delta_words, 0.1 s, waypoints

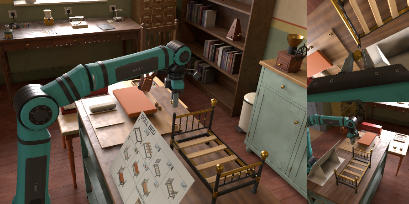R 109 618 1090, 1 100 2, 13 1 -99, 26. Base. Camera 889, 2 49 87, 100 -3 0

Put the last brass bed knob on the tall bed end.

R right 7 down 8 near 7 tipnear 1 ccw 1 tipleft 1 close 25 B500499500
